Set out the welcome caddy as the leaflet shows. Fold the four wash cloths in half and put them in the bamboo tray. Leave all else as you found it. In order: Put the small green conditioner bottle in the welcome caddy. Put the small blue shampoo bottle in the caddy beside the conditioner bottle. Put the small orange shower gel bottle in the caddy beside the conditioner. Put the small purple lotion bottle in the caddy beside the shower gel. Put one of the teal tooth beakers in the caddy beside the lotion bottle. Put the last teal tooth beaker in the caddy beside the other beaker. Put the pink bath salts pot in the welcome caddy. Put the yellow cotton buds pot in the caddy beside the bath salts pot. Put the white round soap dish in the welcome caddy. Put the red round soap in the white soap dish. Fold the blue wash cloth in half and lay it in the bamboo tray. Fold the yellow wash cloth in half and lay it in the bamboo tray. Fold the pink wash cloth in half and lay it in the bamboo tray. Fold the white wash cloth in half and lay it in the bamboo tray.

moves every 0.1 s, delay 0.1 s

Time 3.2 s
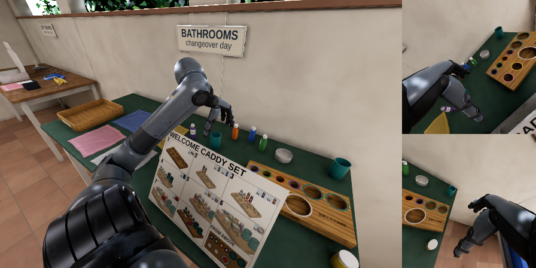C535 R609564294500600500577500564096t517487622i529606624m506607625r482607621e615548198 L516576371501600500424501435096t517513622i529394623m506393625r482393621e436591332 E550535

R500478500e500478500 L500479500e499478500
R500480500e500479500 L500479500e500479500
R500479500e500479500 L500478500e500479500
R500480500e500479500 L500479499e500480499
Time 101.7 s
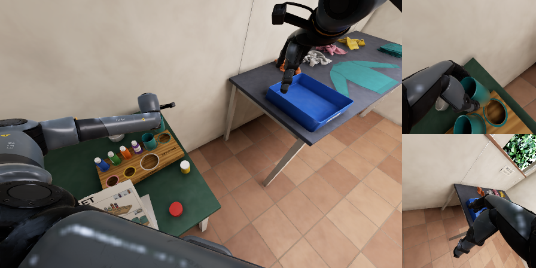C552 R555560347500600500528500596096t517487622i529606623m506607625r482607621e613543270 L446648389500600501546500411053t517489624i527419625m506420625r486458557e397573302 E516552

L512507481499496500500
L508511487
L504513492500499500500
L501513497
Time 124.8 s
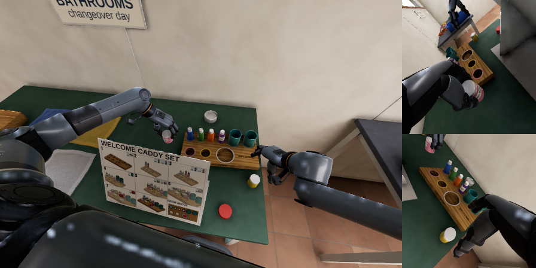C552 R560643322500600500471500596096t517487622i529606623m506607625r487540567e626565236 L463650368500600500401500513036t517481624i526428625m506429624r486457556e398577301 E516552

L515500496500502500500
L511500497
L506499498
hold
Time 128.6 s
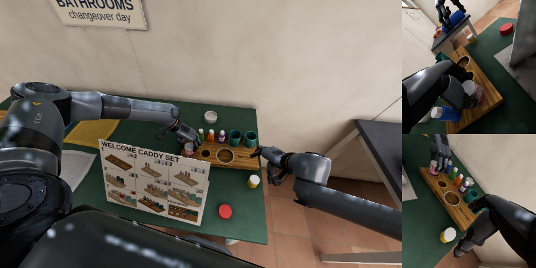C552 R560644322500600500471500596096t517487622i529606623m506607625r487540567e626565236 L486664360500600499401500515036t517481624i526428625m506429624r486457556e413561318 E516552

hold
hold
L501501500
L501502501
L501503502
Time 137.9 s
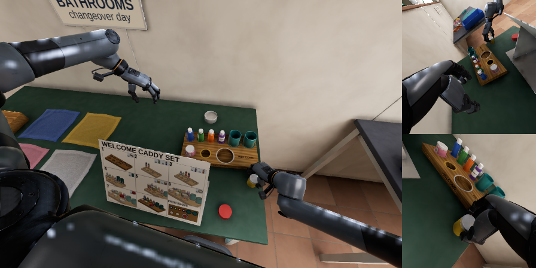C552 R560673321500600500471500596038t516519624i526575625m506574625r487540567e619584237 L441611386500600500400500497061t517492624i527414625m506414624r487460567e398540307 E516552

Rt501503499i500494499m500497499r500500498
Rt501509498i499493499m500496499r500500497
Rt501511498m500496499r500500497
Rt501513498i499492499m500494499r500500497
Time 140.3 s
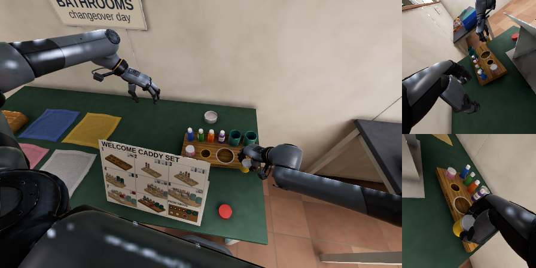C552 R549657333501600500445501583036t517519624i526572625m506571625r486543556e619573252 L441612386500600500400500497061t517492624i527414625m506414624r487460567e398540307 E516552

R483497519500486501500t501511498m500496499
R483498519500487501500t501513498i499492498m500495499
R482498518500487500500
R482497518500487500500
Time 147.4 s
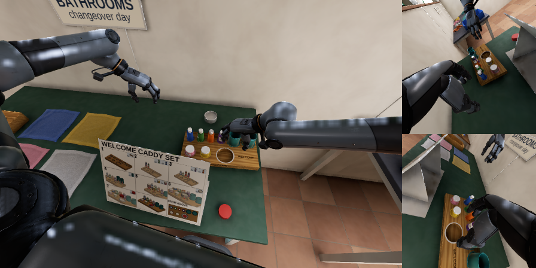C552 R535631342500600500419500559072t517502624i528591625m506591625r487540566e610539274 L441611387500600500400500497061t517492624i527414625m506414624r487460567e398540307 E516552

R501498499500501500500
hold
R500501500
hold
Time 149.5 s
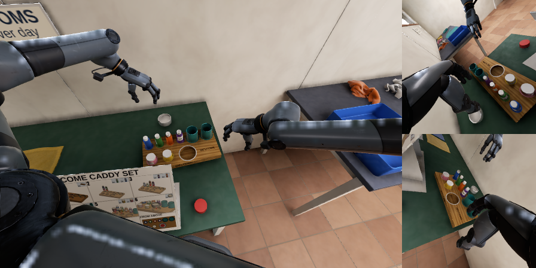C552 R536631342500600500420500560072t517502624i528591625m506592625r487540566e611539273 L441611386500600499400500497061t517492624i527414625m506414624r487460567e398540307 E516552

hold
hold
L499500500
L499500500
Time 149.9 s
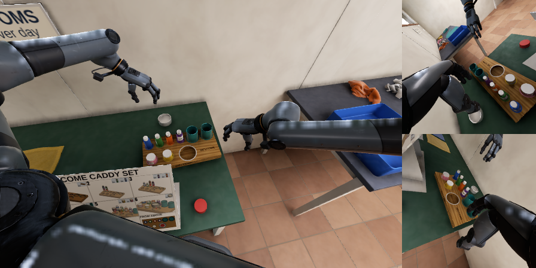C552 R536631342500600500420500560072t517502624i528591625m506592625r487540566e610539273 L441611386500600500400500497061t517492624i527414625m506414624r487460567e398540307 E516552

Lt500501500i500499500m500499500
L501501501500499500500
L501502502500497500500t500502500m500499500
L501504503500495500500i500499500m500499500
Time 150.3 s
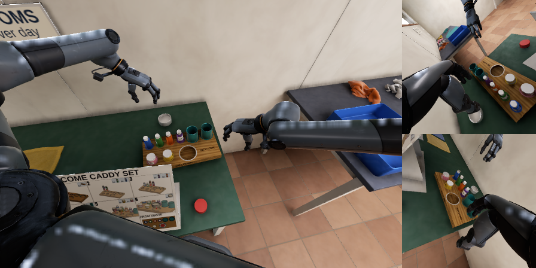C552 R536631342500600500420500560072t517502624i528591625m506592625r487540566e611539273 L441612387500600499400500496062t516492624i527414625m506414624r487460567e398540307 E516552

L500505505500494500500m500498500
L500506506500493500500t500502500i500498500
L501506507500491500500
L501507507500490500500t500502500i500498500m500498500
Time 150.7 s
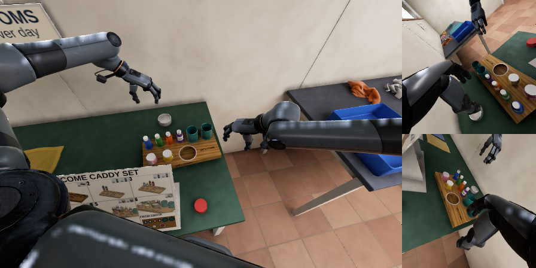C552 R536631342500600500420500560072t517502624i528591625m506592625r487540566e611539273 L441614389500600499401500488065t516494624i527413625m506412624r487460567e398540308 E516552

L501509508501490500500
L501510509501488500500t500503500i500498500m500497500
L502511510500486500500t500502500m500498500
L502512511500486500500t500503500i500497500m500497500
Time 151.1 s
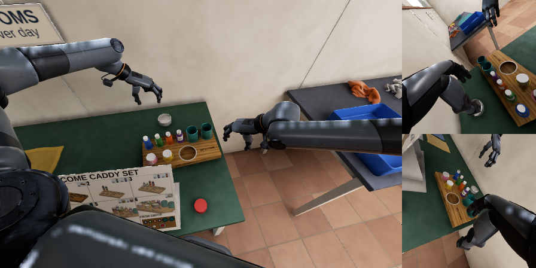C552 R536631342500600500420500560072t517502624i528591625m506592625r487540566e611539273 L442617392501600500404500472069t516496624i527411625m506410624r487460567e398541308 E516552

L501512512500486501500i500498500
L501511512500486501500t501503500i500497500m500497500
L502510511501486500500
L502511510501486500500t500503500i500497500m500497500e503498502
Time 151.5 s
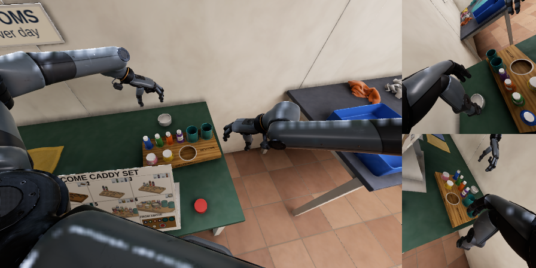C552 R536631342500600500420500560072t517502624i528591625m506592625r487540566e611539273 L443623398500600499413500450076t517500624i528407625m506407624r487460567e399543309 E516552

L502512511501486500500t500502500m500499500e506498506
L502512512501486500500t500503500i500497500m500497500
L501512511500486500500m500498500
L501511511500486500500t500503500i500497500m500497500
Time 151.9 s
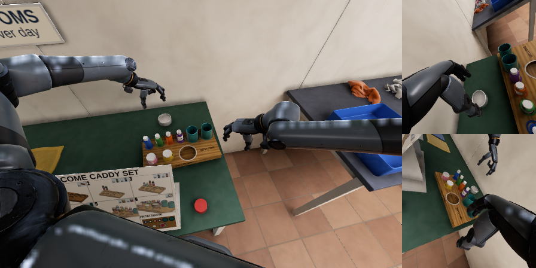C552 R536631342500600500420500560072t517502624i528591625m506592625r487540566e611539273 L443628403501600500426500433083t517503624i528404625m506404624r487460567e402543312 E516552

L502511511500486501500
L502511511501485501500t500503500i500497500m500497500
L501512511501485501500t500501500i500499500
L501512511500486500500t500502500i500498500m500497500
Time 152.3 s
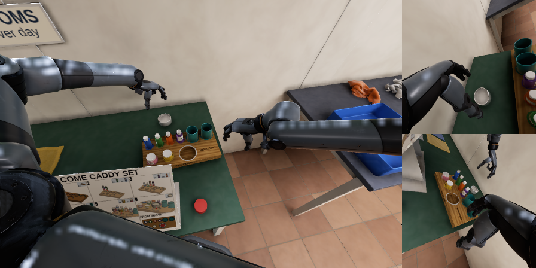C552 R536631342500600500420500560072t517502624i528591625m506592625r487540566e611539273 L444632407500600500439500421088t517506624i528401625m506401624r487460567e405542314 E516552

L502511512500486500500
L501512512501486500500t500503499i500497500m500497500
L501511512501486500500t500501500i500499500m500498500
L501513511500485500500t500503499i500498499m500497500
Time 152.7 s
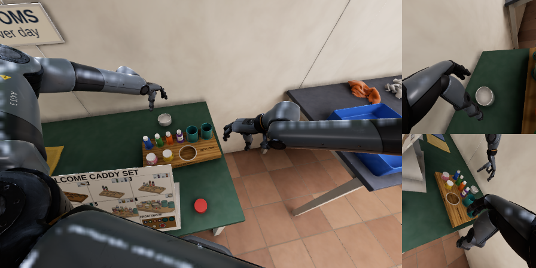C552 R536631342500600500420500560072t517502624i528591625m506592625r487540566e611539273 L445638413500600500459500409095t516508623i529397625m506398625r487460567e413542319 E516552

L501515511500485500500e507518506
L501518510501487500500
L499522508501489500500
L499524507500491500500
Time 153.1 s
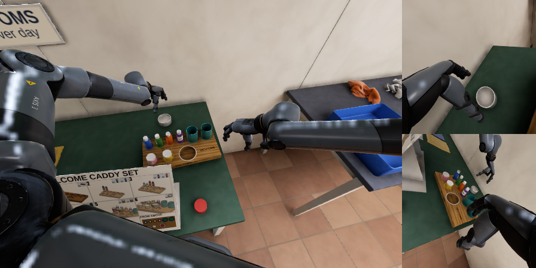C552 R536631342500600500420500560072t517502624i528591625m506592625r487540566e611539273 L445645417500600500478500402096t516511622i528400625m506395625r487460567e416551322 E516552

L498524506500492500500
L499521505501493500500
L499519504501495500500
L499516504500496500500
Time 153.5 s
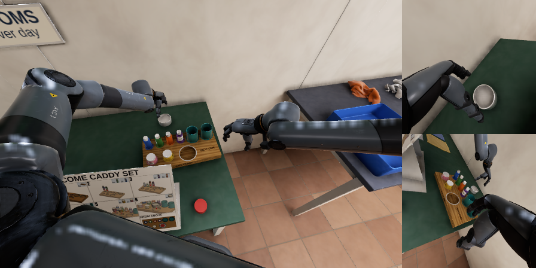C552 R536631342500600500420500560072t517502624i528591625m506592625r487540566e611539273 L445654419500600500488500401096t516511622i528400625m506395625r487460567e419558322 E516552

L499513503500496500500
L500508501
hold
hold
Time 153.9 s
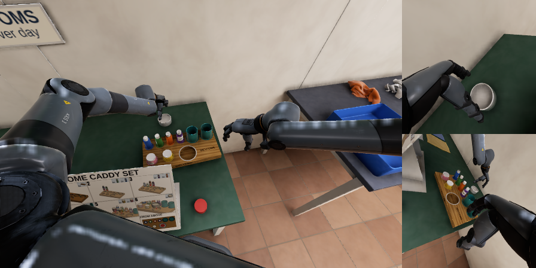C552 R536631342500600500420500560072t517502624i528591625m506592625r487540566e611539273 L445660420500600500494500400096t516511622i528400625m506395625r487460567e422563323 E516552

hold
hold
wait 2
L499499501
hold
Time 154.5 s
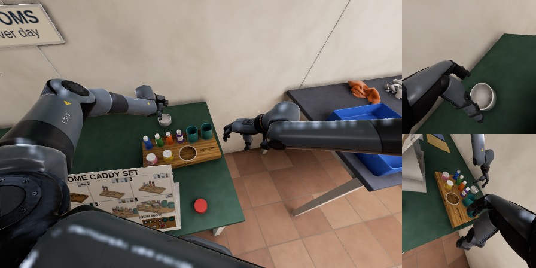C552 R536631342500600500420500560072t517502624i528591625m506592625r487540566e611539273 L444660420500600500493500400096t516511622i528400625m506395625r487460567e422563323 E516552

hold
hold
L500506500
L500513500
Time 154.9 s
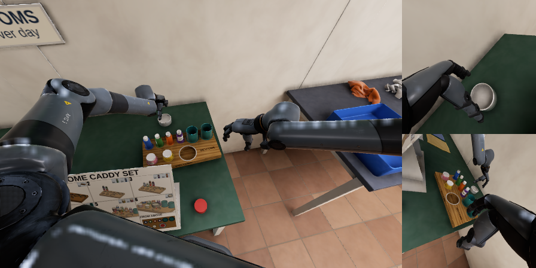C552 R536631342500600500420500560072t517502624i528591625m506592625r487540566e611539273 L444660421500600500493500400096t516511622i528400625m506395625r487460567e422563323 E516552

L501520500
L501522500
L500524500
L500524500
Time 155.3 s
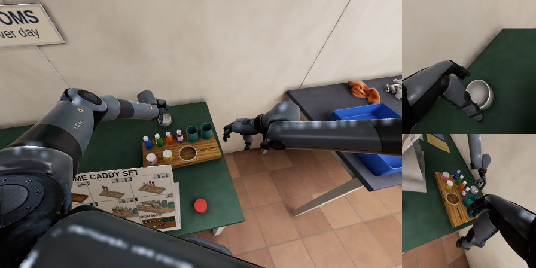C552 R536631342500600500420500560072t517502624i528591625m506592625r487540566e611539273 L444668421500600500493500400096t516511622i528400625m506395625r487460567e426569323 E516552

L501521500
L501515500
L501508501
hold
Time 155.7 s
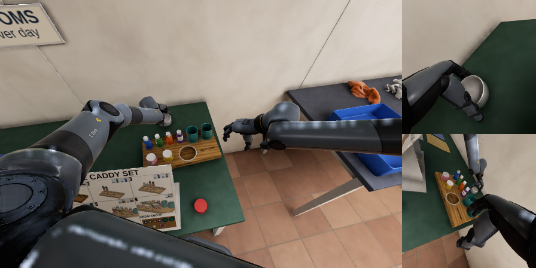C552 R536631342500600500420500560072t517502624i528591625m506592625r487540566e611539273 L445676421500600500493500400096t516511622i528400625m506395625r487460567e434578322 E516552

L499500500
hold
Lt500496501i500500499m500503500
Lt501490501i499506499m500509500
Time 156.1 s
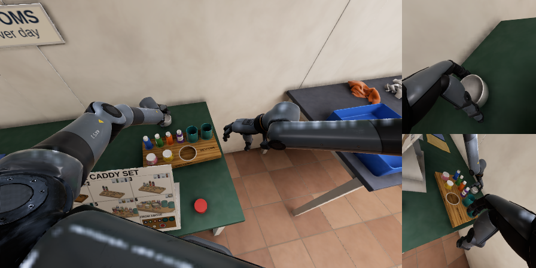C552 R536631342500600500420500560072t517502624i528591625m506592625r487540566e611539273 L444677421500600500494500400096t516510623i528401626m506396624r487460567e435579322 E516552

Lt500487501i499509499m500512500
Lm500512500
Lt500504500m500506500
Lt501502500i500501501m500500501
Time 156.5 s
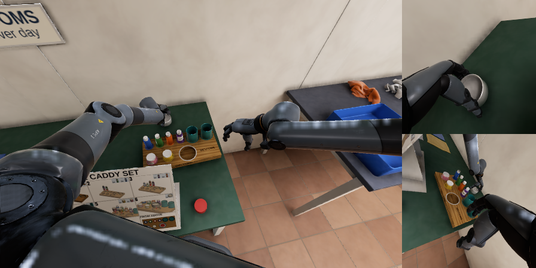C552 R536631342500600500420500560072t517502624i528591625m506592625r487540566e611539273 L444677421500600500494500400077t516501625i528408624m506408625r487460567e435579322 E516552

Lt500498501i500501501m500501500r500500497
Lt500490501i500505500m500505499
Lt500489501m500506499r500500497
Lt500490501i500505500m500505500r500500497
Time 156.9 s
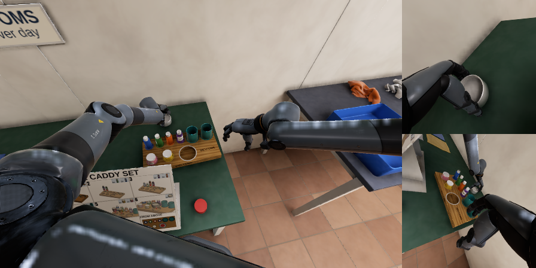C552 R536631342500600500420500560072t517502624i528591625m506592625r487540566e611539273 L444677421500600500494500400075t517501625i528409625m506410624r487460564e435579322 E516552

Lt500490501i500506501m500506500r500500497
L500498500t500489501i500507501m500507500r500500497
L500495500r500500497e496492503
L500491500500501500500t501489501e492487504
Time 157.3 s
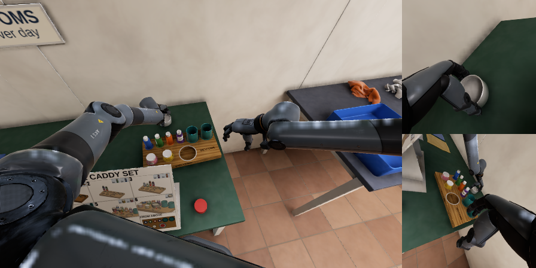C552 R536631342500600500420500560072t517502624i528591625m506592625r487540566e611539273 L444677421500600500493500400074t516500625i527410625m506411625r487460560e435579322 E516552

L500486500i500506500r500499498e487484503
L500483499500502500500e486482502
L500480499500503500500
L500477499500503500500r500499499
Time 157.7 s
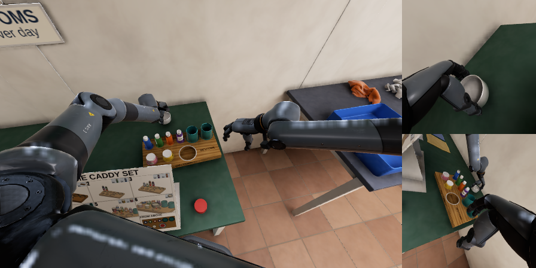C552 R536631342500600500420500560072t517502624i528591625m506592625r487540566e611539273 L445670421500600500490500400074t517501625i527410625m506411625r487459558e429571323 E516552

L500476499500503500500
L500474500500504500500
L501472499500504500500
L501468499500504499500
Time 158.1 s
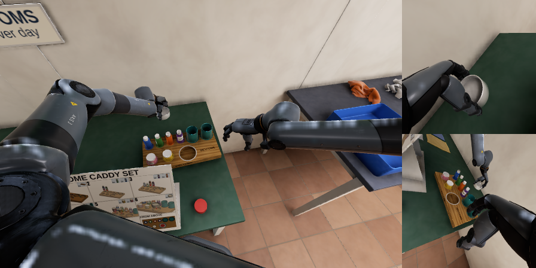C552 R536631342500600500420500560072t517502624i528591625m506592625r487540566e611539273 L444661421499600500486500401074t517501625i527410625m506411625r487458557e424564324 E516552

L501465499500505499500e491469501
L501465497500506500500
L504472492500508500500
L508479486499510500500
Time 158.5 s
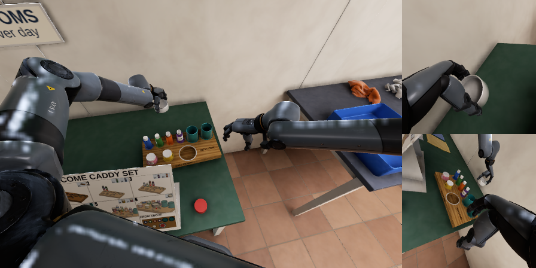C552 R536631342500600500420500560072t517502624i528591625m506592625r487540566e611539273 L445646420500600501478501402074t517501625i527410625m506411625r487458557e419552323 E516552

L513489480499512500500
L516495476500513500500
L516499474500513500500
L516499474500514500500
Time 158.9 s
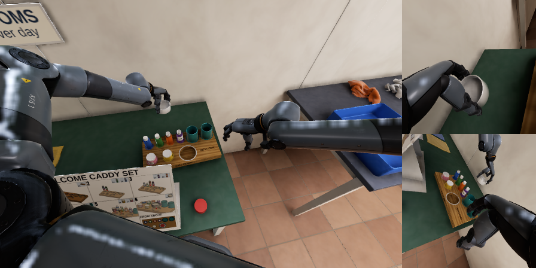C552 R536631342500600500420500560072t517502624i528591625m506592625r487540566e611539273 L451642410500600501459501409074t517501625i527410625m506411625r487458557e413544319 E516552

L516500474499514500500e492492494
L517499474499514499500e492493494
L518499473500514499500e493494495
L517499473500514500500e493496495
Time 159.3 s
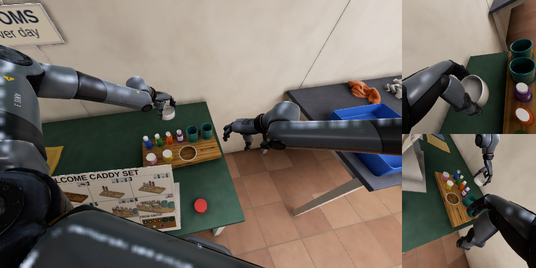C552 R536631342500600500420500560072t517502624i528591625m506592625r487540566e611539273 L457643401500600501442501418074t517501625i527410625m506411625r487458557e410542318 E516552

L517499473499514500500e493498495
L517499474499513500500e496494496
L517499473500514500500
L517499474500514500500
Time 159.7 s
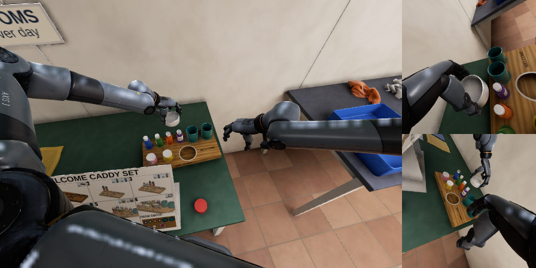C552 R536631342500600500420500560072t517502624i528591625m506592625r487540566e611539273 L464643390500600501427500432074t517501625i527410625m506411625r487458557e407540315 E516552

L517498474500514500500
L517499473499514500500
L516499473499514500500
L516499474500514500500
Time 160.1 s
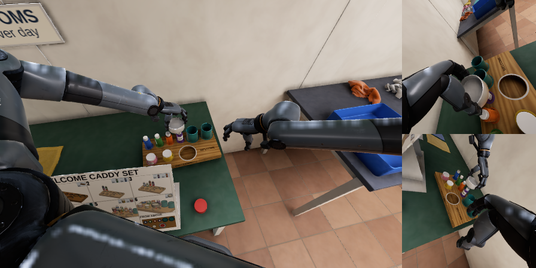C552 R536631342500600500420500560072t517502624i528591625m506592625r487540566e611539273 L471643379500600500414500448074t517501625i527410625m506411625r487458557e405539314 E516552

L517499474500514500500
L517499474499514500500
L517499474499514500500
L516500475500513500500
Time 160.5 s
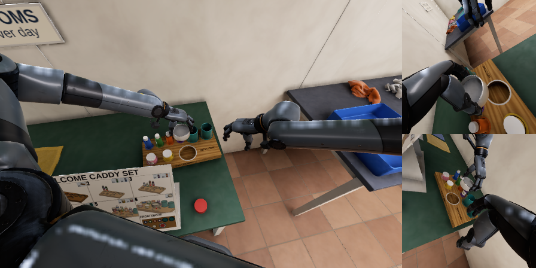C552 R536631342500600500420500560072t517502624i528591625m506592625r487540566e611539273 L479643366499600500405500470074t517501625i527410625m506411625r487458557e404540313 E516552

L514505479500511499500
L510512484500509500500e506507506
L506521491499505500500e509509508
L502525498
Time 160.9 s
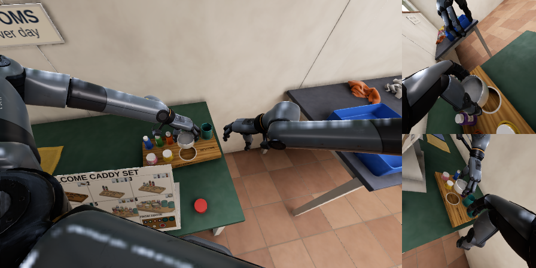C552 R536631342500600500420500560072t517502624i528591625m506592625r487540566e611539273 L484648360500600501401500483074t517501625i527410625m506411625r487458557e406543315 E516552

L500527500
L500524501
L499522500
L499520501501500500500
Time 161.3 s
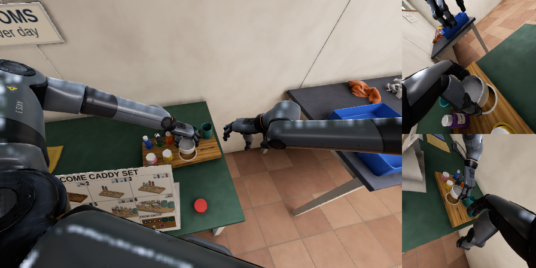C552 R536631342500600500420500560072t517502624i528591625m506592625r487540566e611539273 L484659360500600500401500483074t517501625i527410625m506411625r487458557e409550317 E516552

L500518501
L500515501
L500512500
L500510501
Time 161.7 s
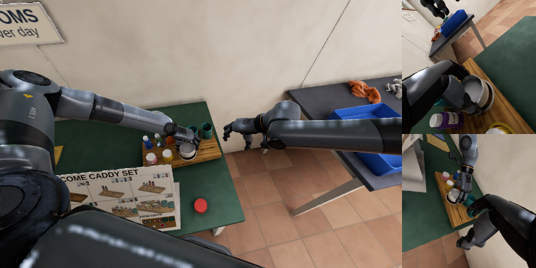C552 R536631342500600500420500560072t517502624i528591625m506592625r487540566e611539273 L484665360500600500401500483074t517501625i527410625m506411625r487458557e410554318 E516552

hold
L500501500
hold
hold
L499500499
